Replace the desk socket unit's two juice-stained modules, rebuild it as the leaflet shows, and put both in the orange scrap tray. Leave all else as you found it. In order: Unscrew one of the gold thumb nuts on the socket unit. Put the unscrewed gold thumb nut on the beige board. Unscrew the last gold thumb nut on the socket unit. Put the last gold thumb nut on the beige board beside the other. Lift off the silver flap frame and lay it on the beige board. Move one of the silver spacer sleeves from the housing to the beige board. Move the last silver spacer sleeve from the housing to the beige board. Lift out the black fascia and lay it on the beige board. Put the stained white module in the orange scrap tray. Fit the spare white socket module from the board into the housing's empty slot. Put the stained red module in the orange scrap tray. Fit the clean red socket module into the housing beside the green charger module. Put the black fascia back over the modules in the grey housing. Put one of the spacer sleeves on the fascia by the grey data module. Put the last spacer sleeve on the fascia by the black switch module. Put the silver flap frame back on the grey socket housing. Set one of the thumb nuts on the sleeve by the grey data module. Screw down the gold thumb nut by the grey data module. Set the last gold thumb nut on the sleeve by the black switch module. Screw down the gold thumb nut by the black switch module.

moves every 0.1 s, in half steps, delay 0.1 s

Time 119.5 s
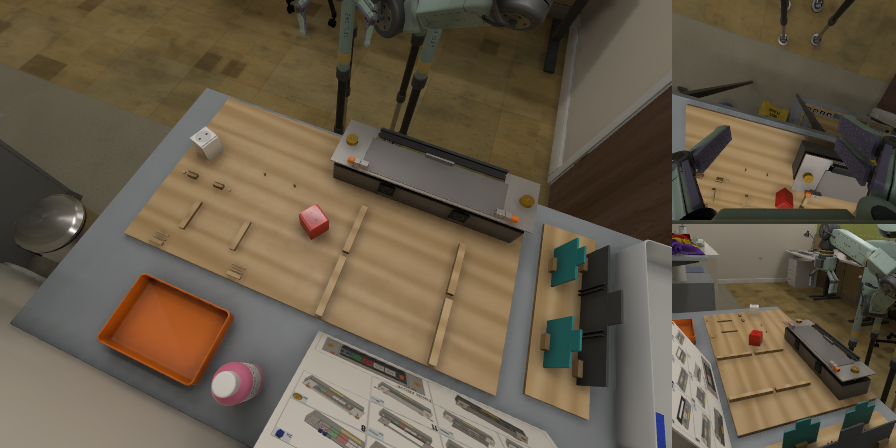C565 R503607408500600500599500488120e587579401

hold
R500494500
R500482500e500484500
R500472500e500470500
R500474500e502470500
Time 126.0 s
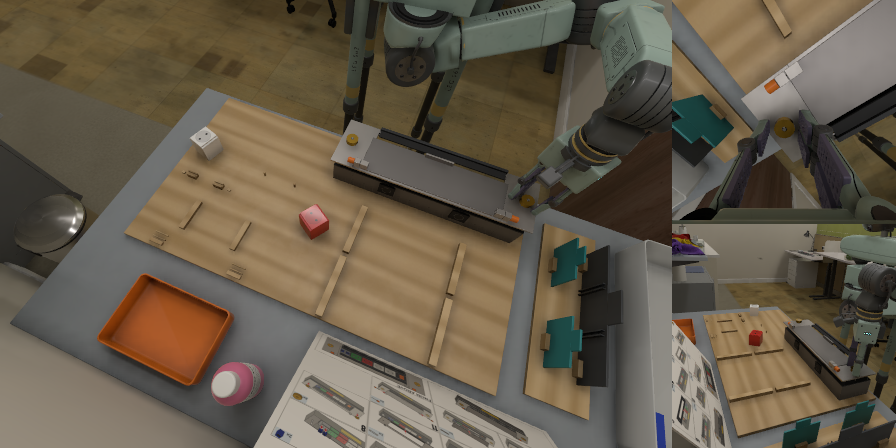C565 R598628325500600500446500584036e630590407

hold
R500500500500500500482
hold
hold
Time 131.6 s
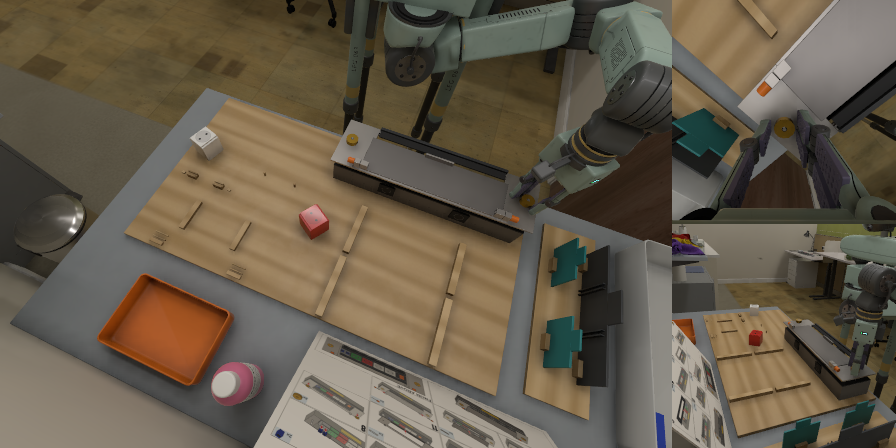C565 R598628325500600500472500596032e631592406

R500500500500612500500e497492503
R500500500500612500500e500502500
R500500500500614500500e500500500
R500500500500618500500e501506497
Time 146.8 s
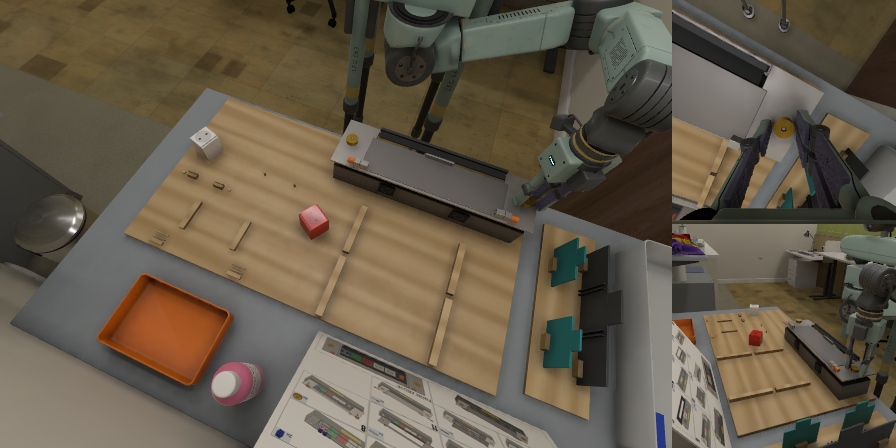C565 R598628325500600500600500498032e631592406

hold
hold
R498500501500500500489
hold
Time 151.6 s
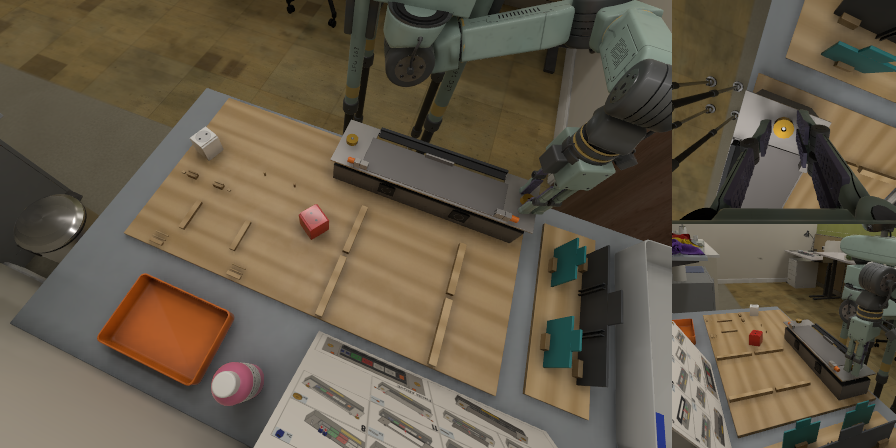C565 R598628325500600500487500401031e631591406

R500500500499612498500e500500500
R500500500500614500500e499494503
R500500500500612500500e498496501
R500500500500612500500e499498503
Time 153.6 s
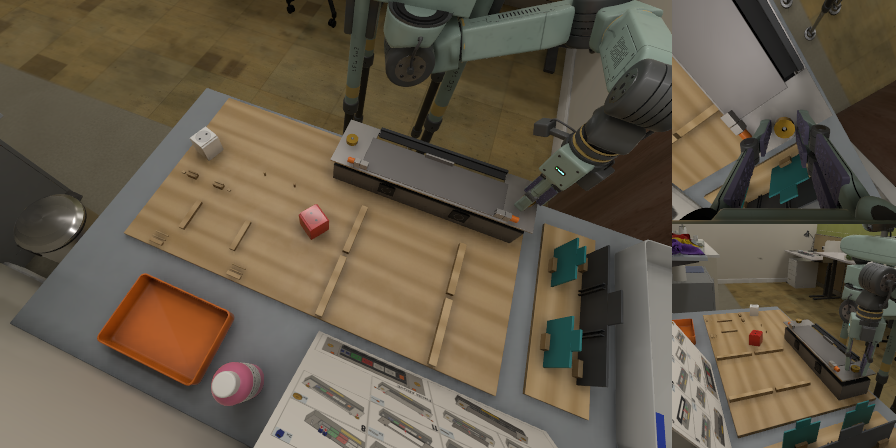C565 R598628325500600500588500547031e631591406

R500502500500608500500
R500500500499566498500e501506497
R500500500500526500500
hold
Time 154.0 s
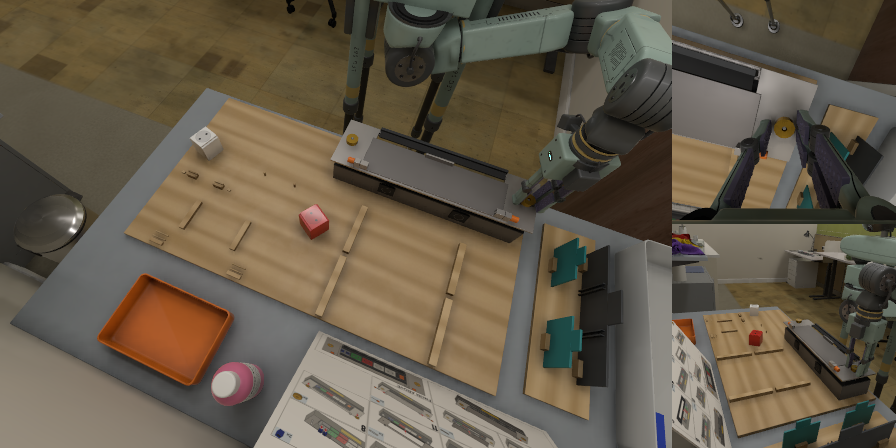C565 R598628325500600500599500487031e631594405

R500500500500500500489
hold
hold
hold
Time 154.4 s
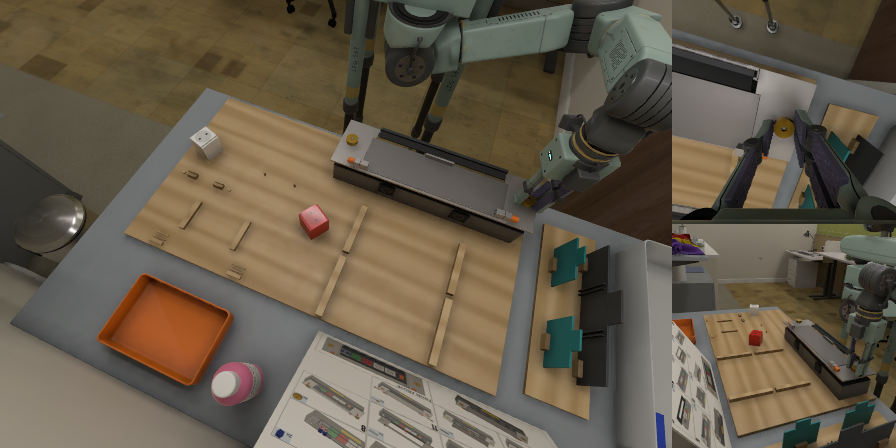C565 R598628325500600500599500487024e631593405

R500500500500492500500
R500500500500454500500
R500500500500412500500
R500500500500390500500e486454518
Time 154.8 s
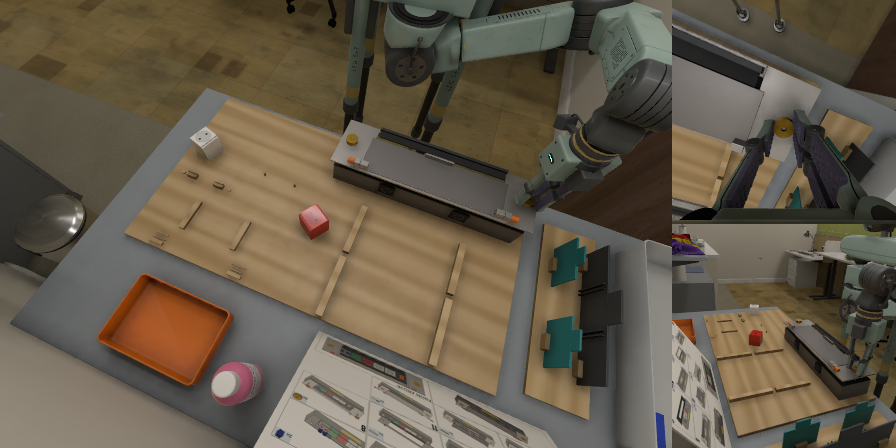C565 R598628325500600500600500508023e631592406

R500500500500386500500e491474510
R500500500500388500500
R500500500500386500500e500500500
R498500501500386500500e502502499
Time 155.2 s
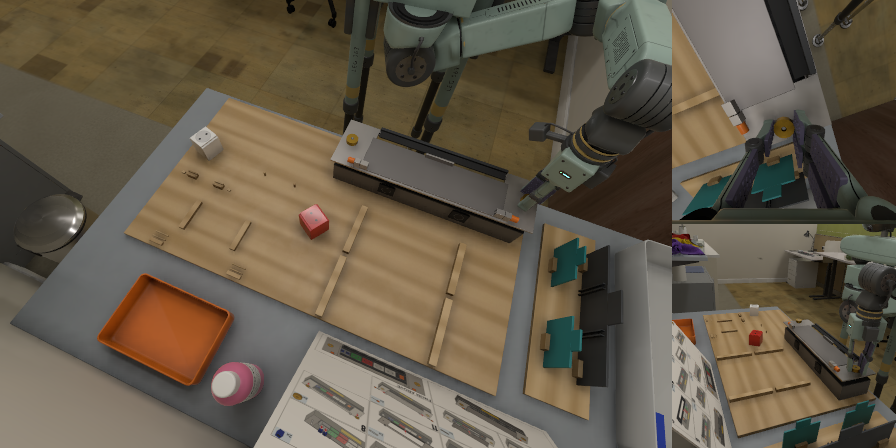C565 R598628325500600500562500578023e629586408

R500500500500386500500e503508497
R498500501500388500500e501506497
R499500498498386501500e500502500
R499500498498388501500e500498500
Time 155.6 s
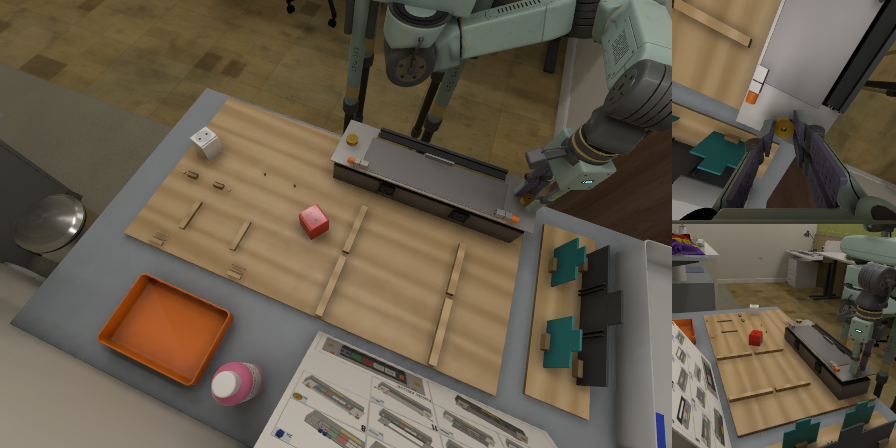C565 R598628325501600500484500599023e629587408

R499500498498388501500e499496503
R499500498500384500500e502504499
R499500498500386500500e498496501
R499500498498388501500e500500500
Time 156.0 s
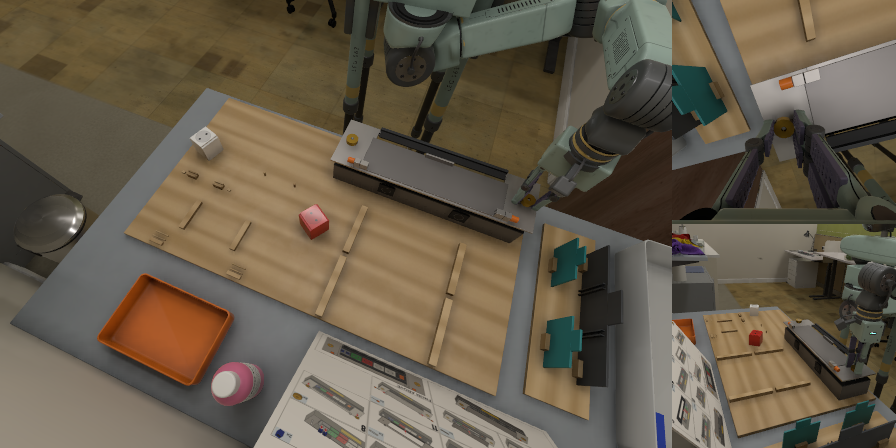C565 R598628325500600501417500556023e629586408

R499500498498388501500e501500502
R499500498500388500500e502504499
R499500498500386500500e500500500
R499500498500388500500e500500500
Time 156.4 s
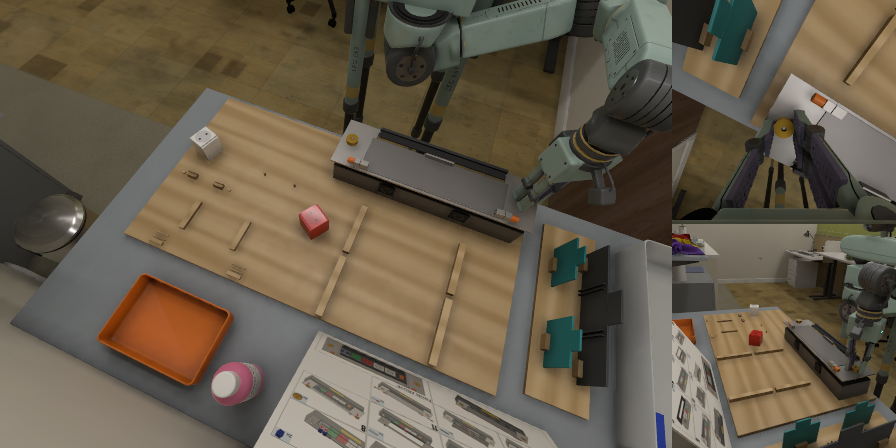C565 R598628325500600501403500478023e629586408

R499500498499386498500e502502499
R499500498499386498500e500500500
R499500498500386500500e500502500
R502500499500386500500e497494503
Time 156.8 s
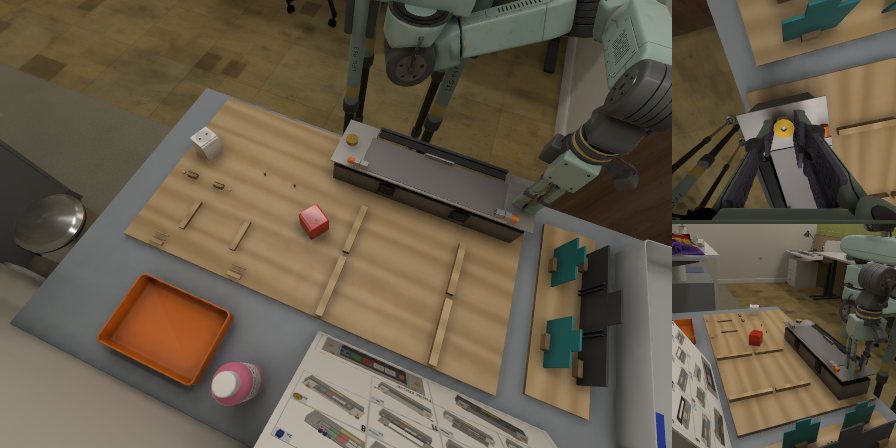C565 R598628325500600500449500414023e629586408

R502500499500384500500e502504499
R500500500500386500500e500500500
R500500500500386500500e499496503
R500500500500388500500e499496503
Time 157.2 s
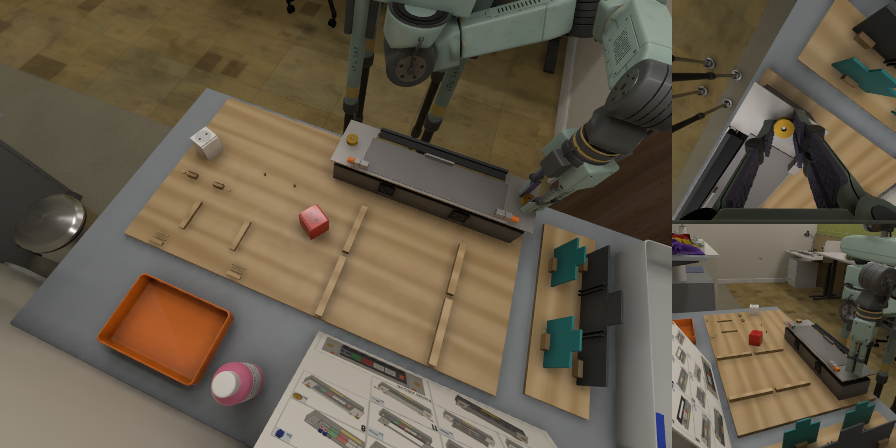C565 R598628325500600500530500404023e629586408

R500498500500394500500e502504499
R500498500500434500500
R500496500500474500500
hold
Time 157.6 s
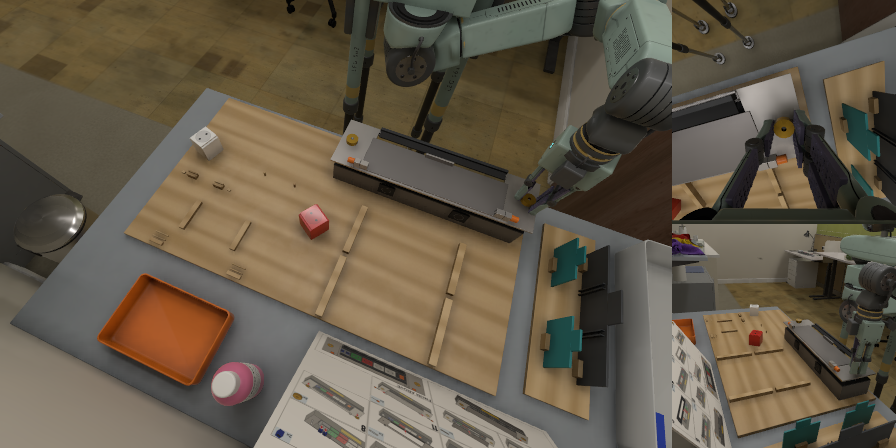C565 R598627325500600500579500438023e629586408

hold
hold
R500484500e500502496
R496470501500502500500e497496493
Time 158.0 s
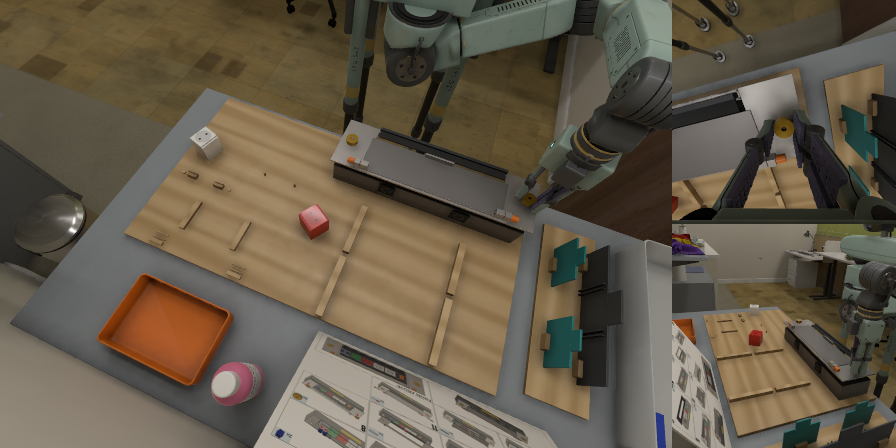C565 R598627325500600500579500439023e629585408

R478462510500512500500e500502489
R457464521500524500500e499500492
R433474532500534500500e497498493
R417486540502538499500e497496493
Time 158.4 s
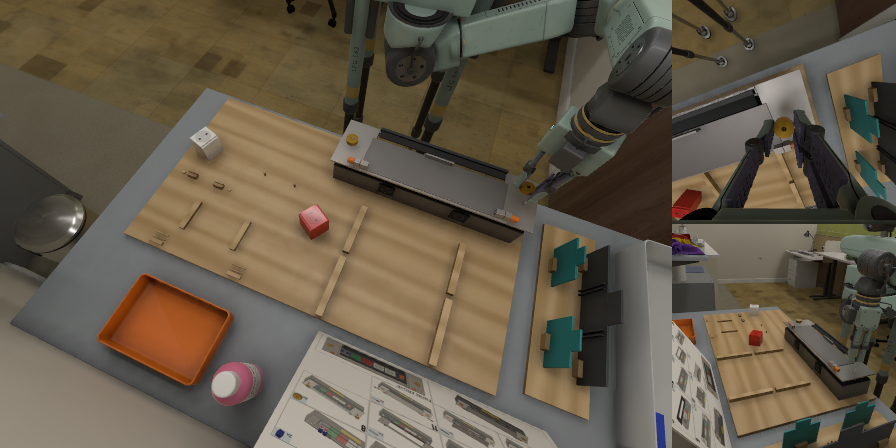C565 R592619328500600499572500430023e629586407

R411494542502540499500
R408500544501540502500
R408504544501540502500
R409504543501540502500
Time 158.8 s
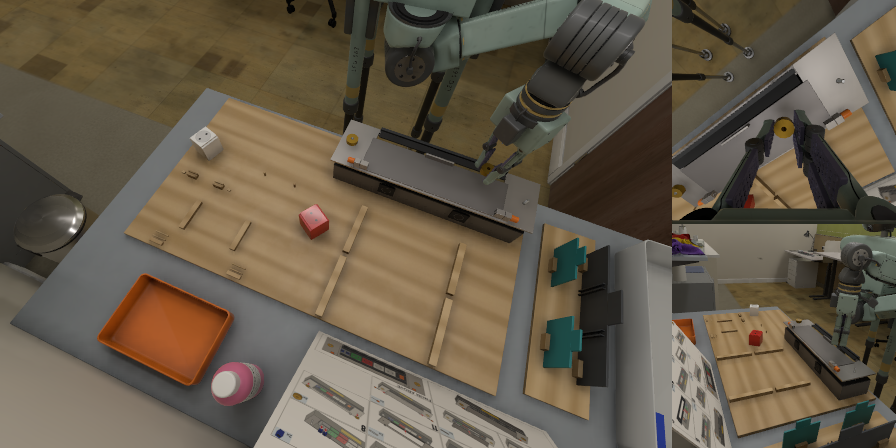C565 R573618337500600499549499413023e628584405

R409502543503540501500e491496460
R409504543503540501500e489496453
R408504544501540502500e486498446
R406504544501540502500e481500432
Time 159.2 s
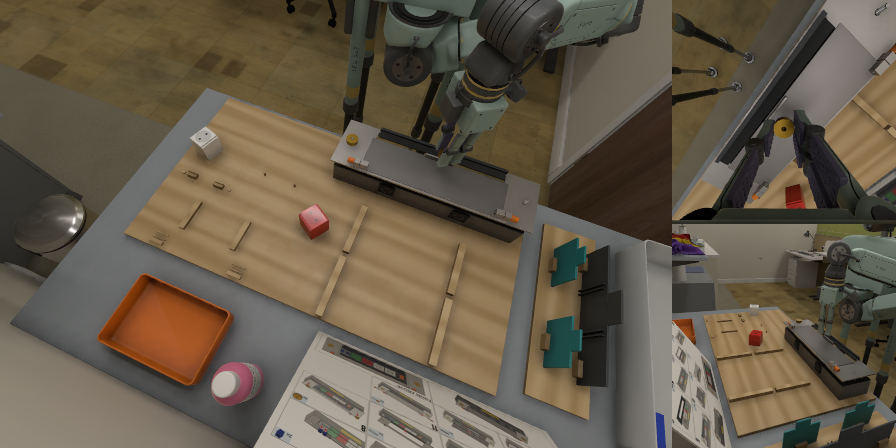C565 R554619346501600500522500402023e626583397

R408502544501540502500e473494429
R409504543503540501500e466490427
R408504544501540502500e456490418
R409504543501540502500e446484420
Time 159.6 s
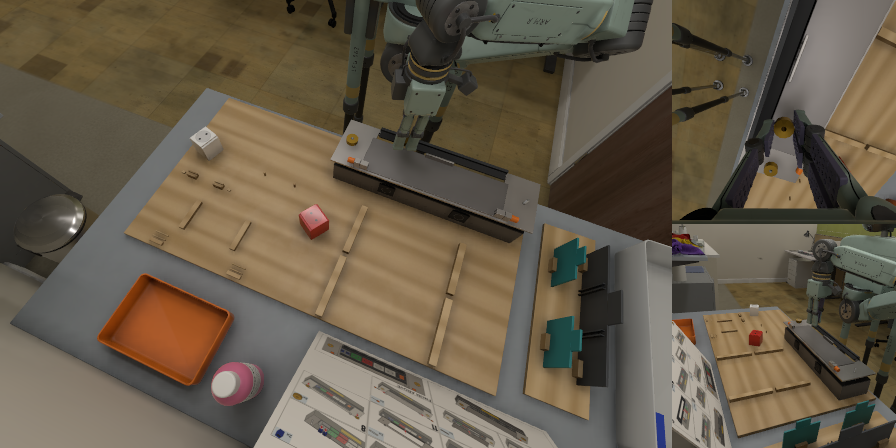C565 R535620356501600500493500400023e620581383

R416502538501540502500e445480429
R420502537503540501500e441478435
R422502536503540501500e433484431
R420504537501540502500e426488430
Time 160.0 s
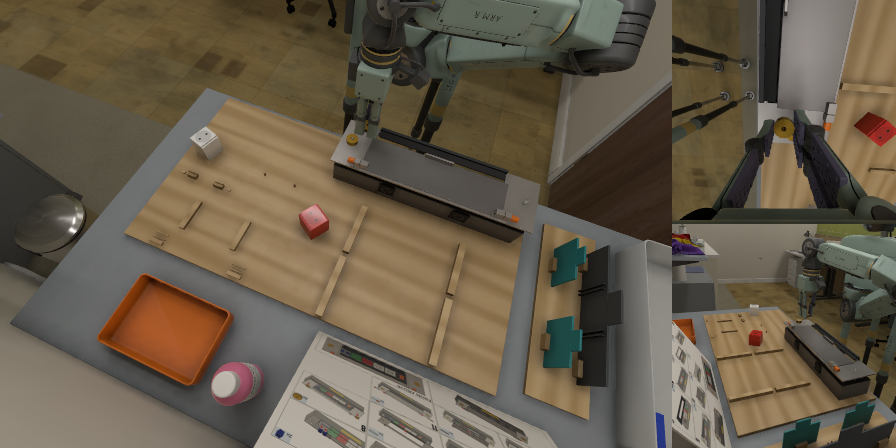C565 R518620364501600500465500406023e608577368

R421508539501538502500e420486436
R424520535501536502500
R436548529501534502500e430512439
R457574521501530502500e445544433
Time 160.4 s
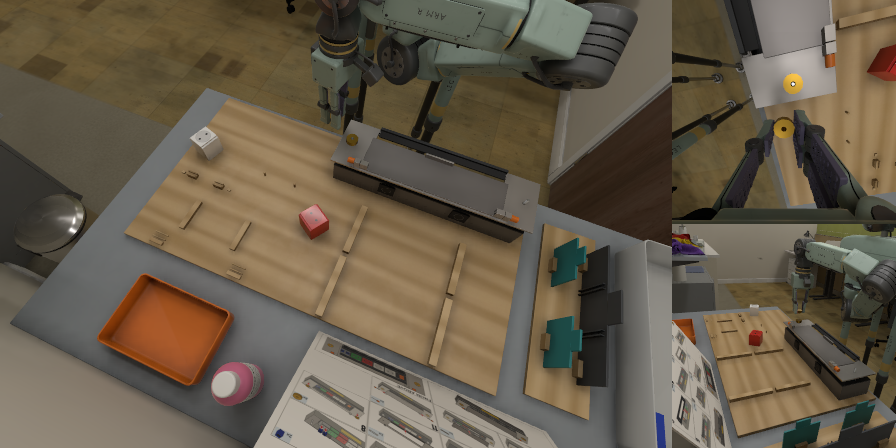C565 R501626372501600500438501421023e588574352

R473588513501532502500e460556440
R480590510501534502500e470548456
R486572508499528503500e480534471
R493550505499518503500
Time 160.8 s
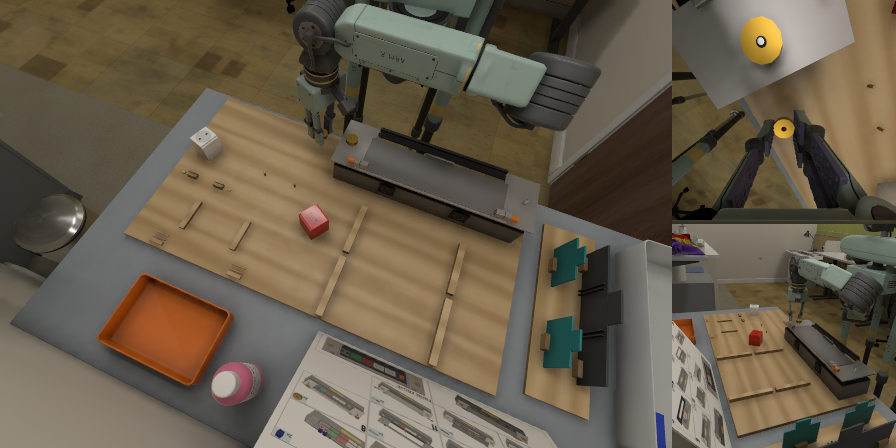C565 R496643374500600501422501437023e580583342

R498532501500510500500
R500520500500504500500
R500510500
hold
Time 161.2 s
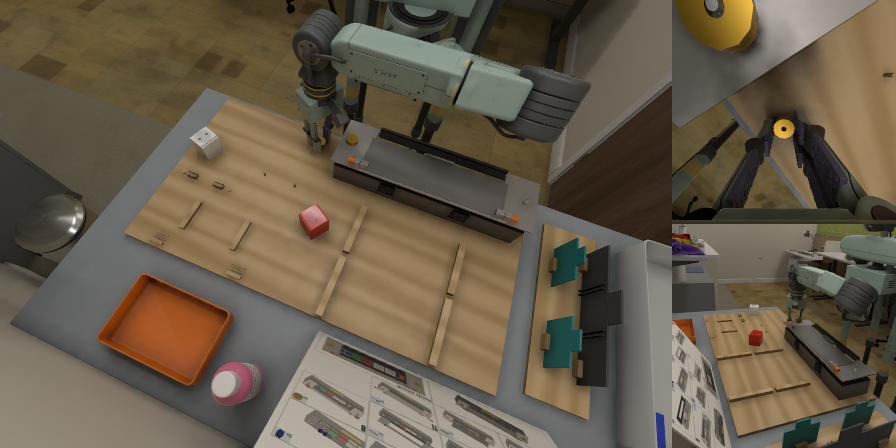C565 R496648375500600500420500441023e580585341

hold
R500500500500500500512
hold
hold
